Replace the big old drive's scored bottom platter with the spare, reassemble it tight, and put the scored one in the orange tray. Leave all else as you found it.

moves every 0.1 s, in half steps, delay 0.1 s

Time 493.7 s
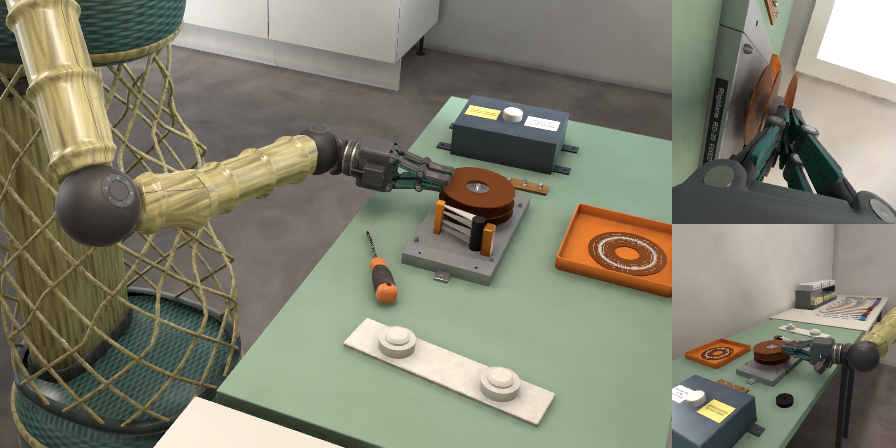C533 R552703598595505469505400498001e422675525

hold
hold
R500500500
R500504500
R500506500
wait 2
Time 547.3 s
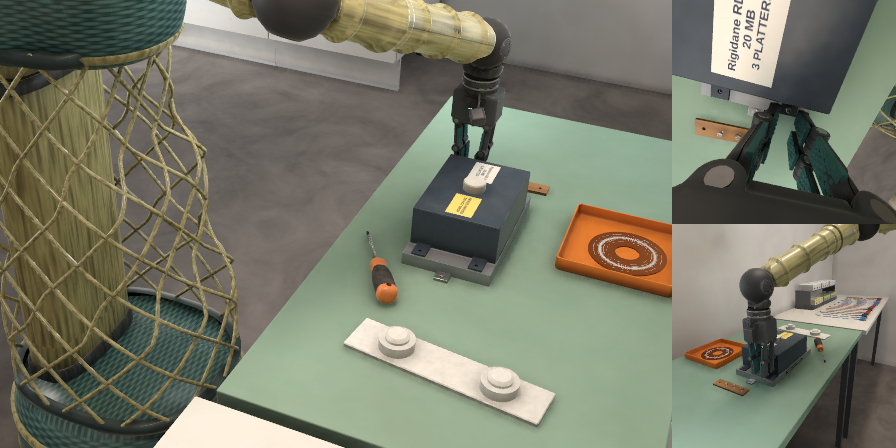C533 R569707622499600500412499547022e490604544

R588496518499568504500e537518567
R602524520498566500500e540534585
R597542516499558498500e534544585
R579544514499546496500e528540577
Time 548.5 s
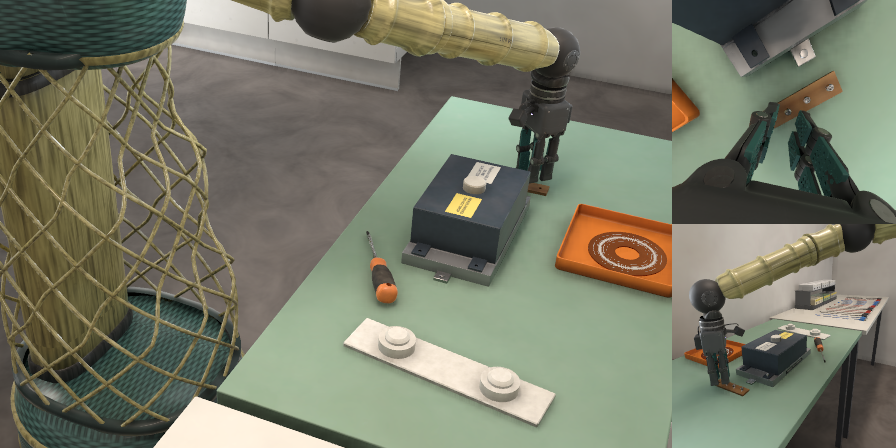C533 R600714627500600500465500594025e502615571

R500520502
R500506500500500498500
hold
hold
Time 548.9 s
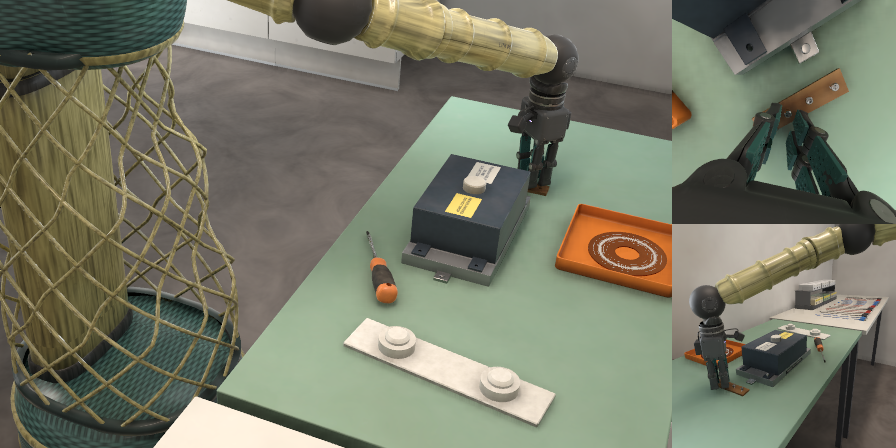C533 R600717628500600500465500594019e502617572

hold
R500500500500500500481
hold
hold
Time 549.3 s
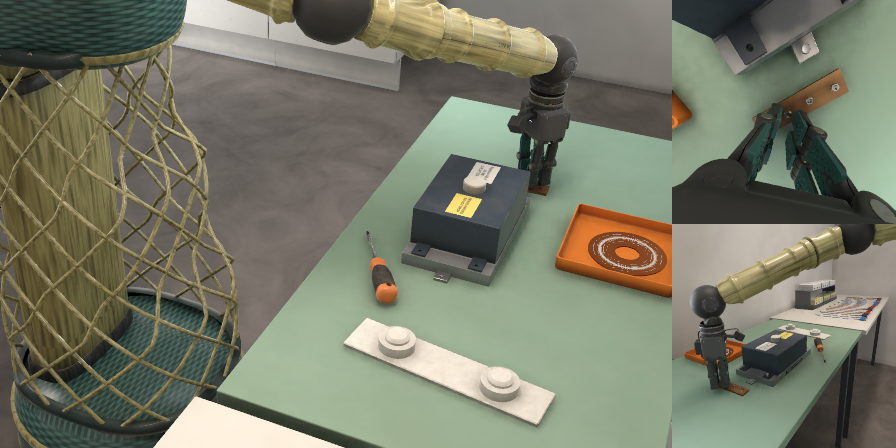C533 R600717628500600500465500594009e502617572

hold
hold
R500496500
R500494500
hold
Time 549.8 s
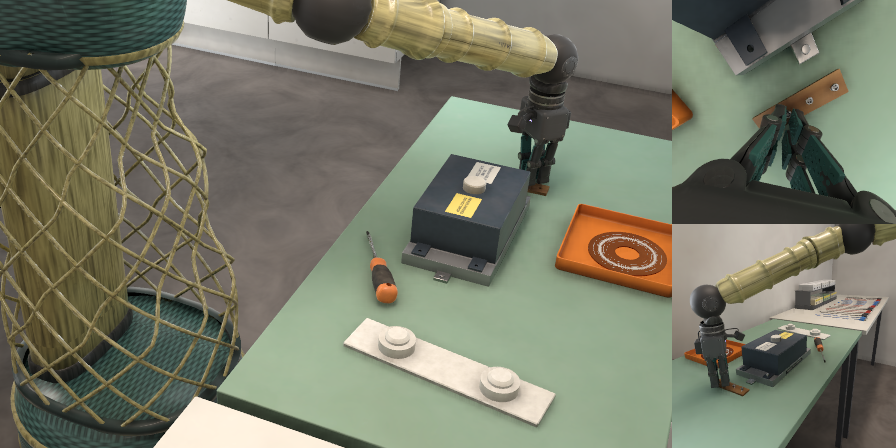C533 R600717628500600500465500594007e502616572

hold
hold
R498484500500498500500
R497468497500492500500
R489458485498466500500e493476469
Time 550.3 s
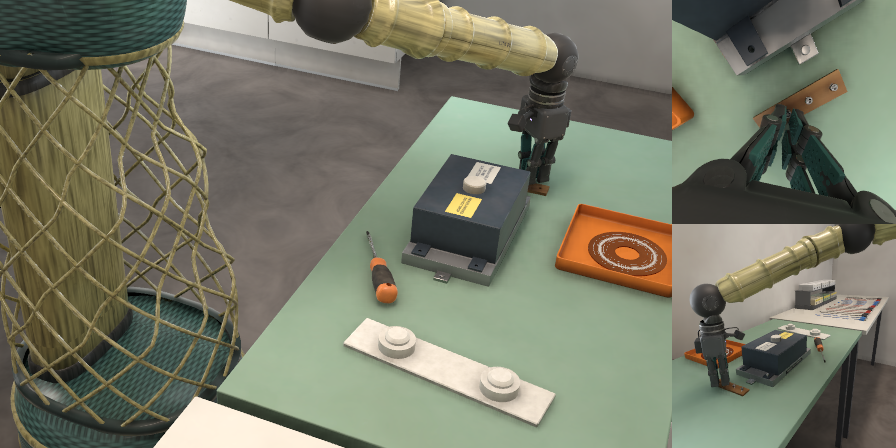C533 R600716628500600500465500594007e502615571

R477464469500436500500e484478449
R466480448500420500500e477482434
R459496436500416502500e470488431
R464506446500432502500e473494444
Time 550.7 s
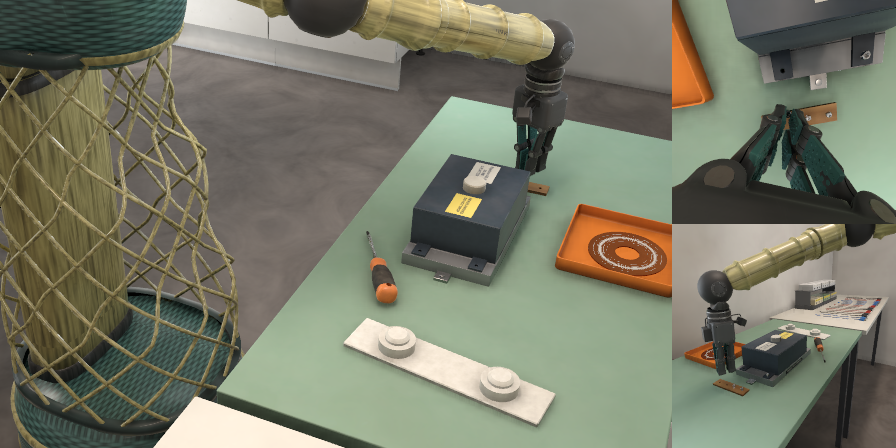C533 R595708621501600500430501572007e499610561

R476506465500454500500e481498462
R487504484500476500500
hold
R500502502500500502500
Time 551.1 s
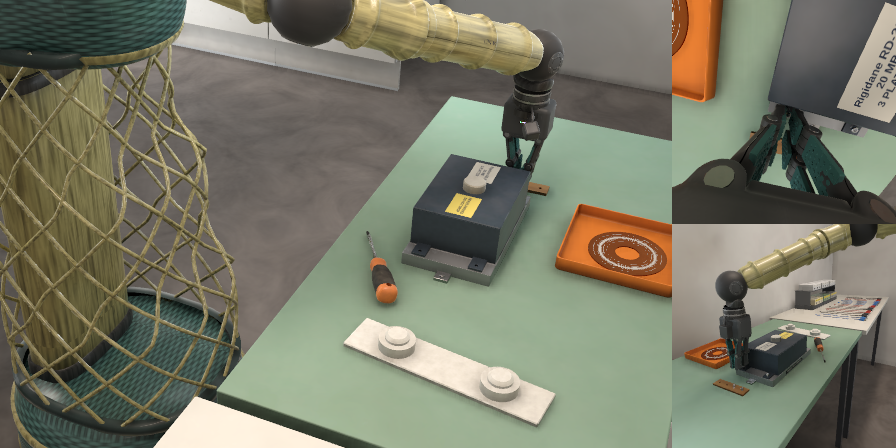C533 R590709613501600500409501541007e494609552

hold
hold
hold
R500502500
R500508502
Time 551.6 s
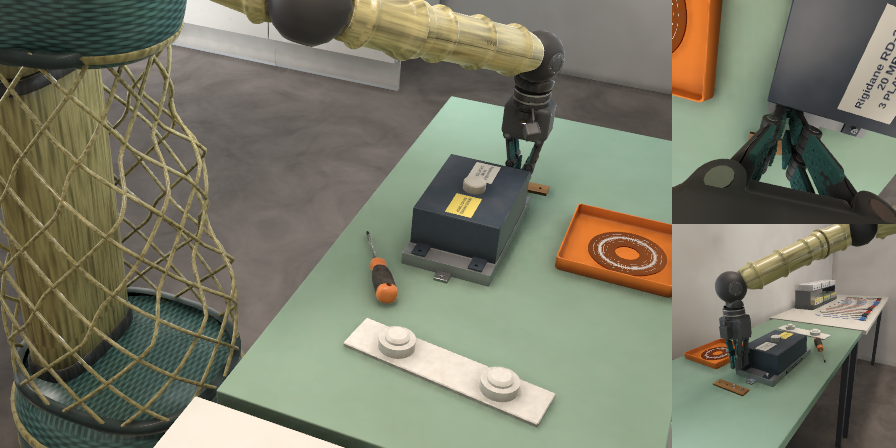C533 R590710613500600500409500541007e494609552

R500510502
R500510500
R500508500
R500508500
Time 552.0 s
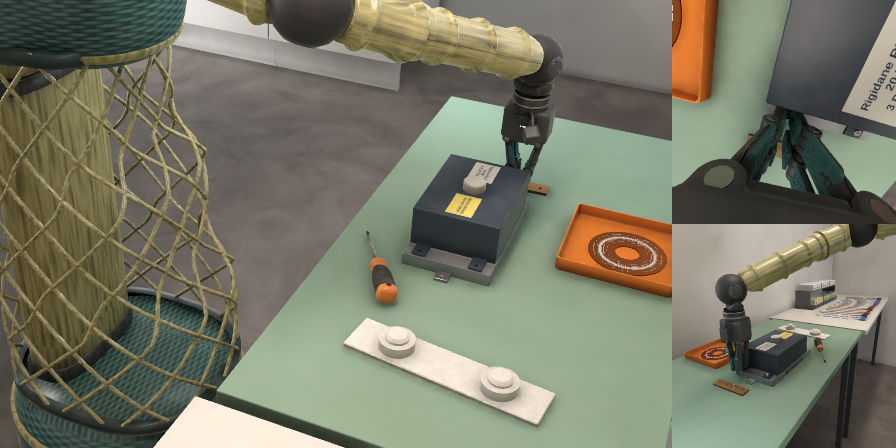C533 R590712613500600500409500541007e495610553

R500504500
R500502500
hold
hold
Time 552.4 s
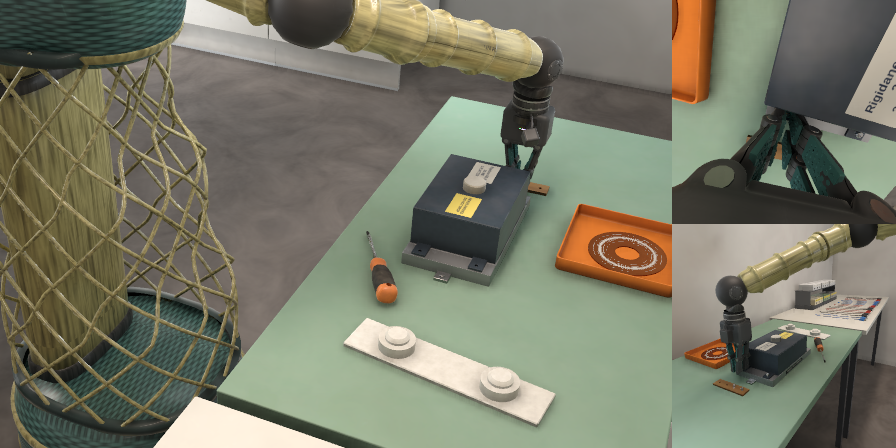C533 R589713613500600500409500541007e495611553

R500502500500500500514
hold
hold
hold
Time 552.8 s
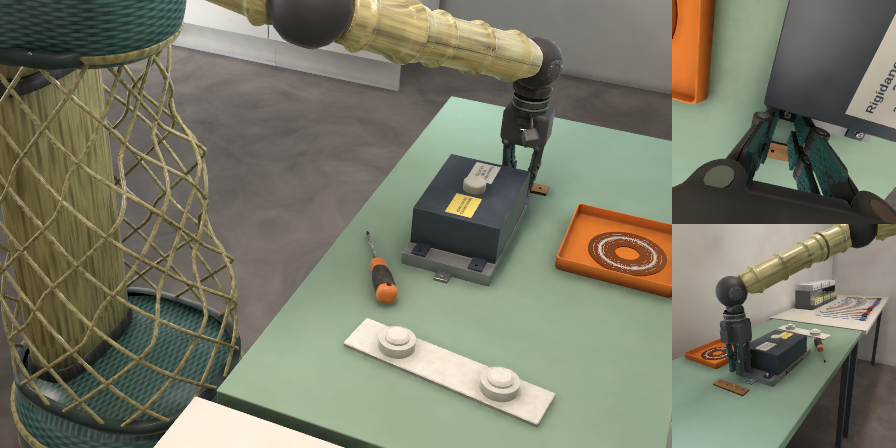C533 R589713613500600500409500541022e495611553

R500488500
R500470500500502500500
R501466504500522500500e500484494
R499480510500554500500e502494500
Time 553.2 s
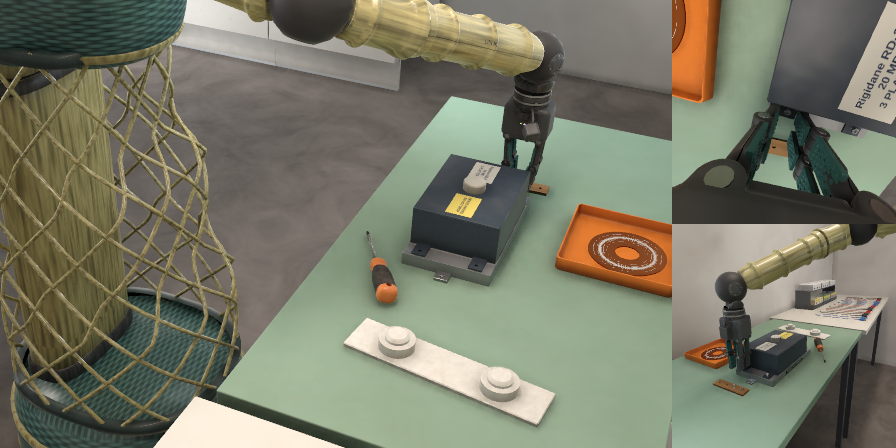C533 R590709613500600500410500543022e495609553

R501494513498578500500e508498510
R502498515498592500500e511498515
R502500517498598500500e507500514
R502500517498600500500e508502517
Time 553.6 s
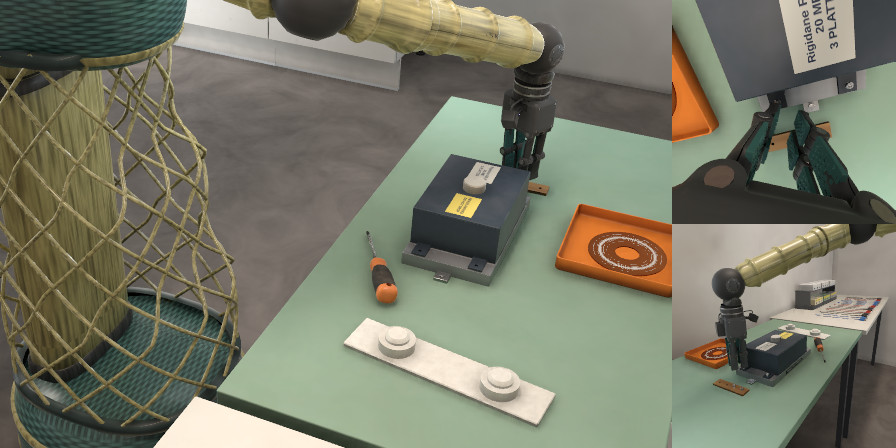C533 R590708616500600498451501587022e496608554

R501504519498600500503e506504516
R501508521500600498500e507506514
R501512521500600498500e505508514
R500514523502600499500e503512513
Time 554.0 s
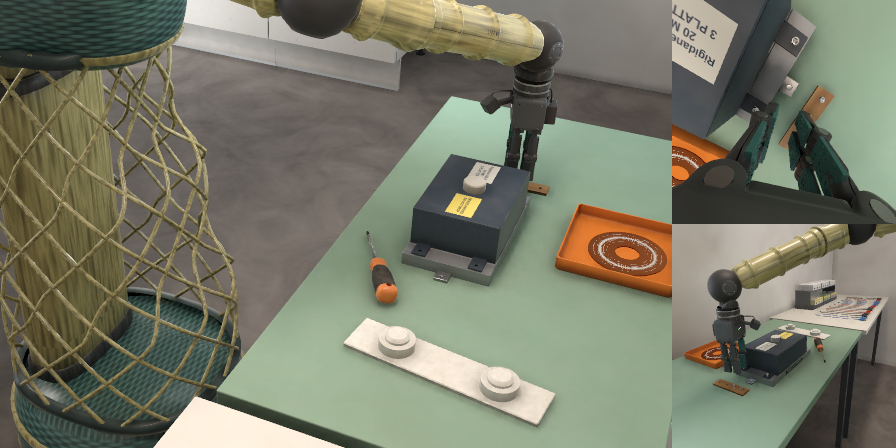C533 R590709620500600498524502597025e497608557

R500518523502598499500e503514513
R499520520502594499500e501514511
R498518516502580499500e500512506
R499510510502558499500e500506502
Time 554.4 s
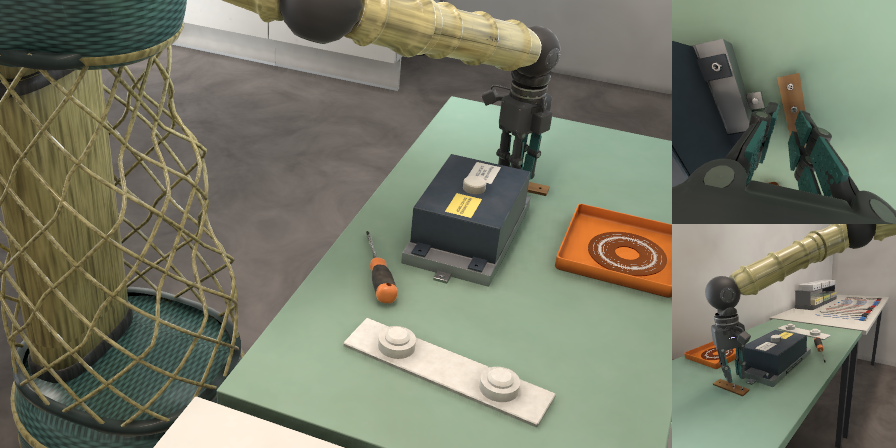C533 R590713624500600499582500557025e498611560

R499506506500534500500e501504504
R500500502500514500500
hold
R500500500
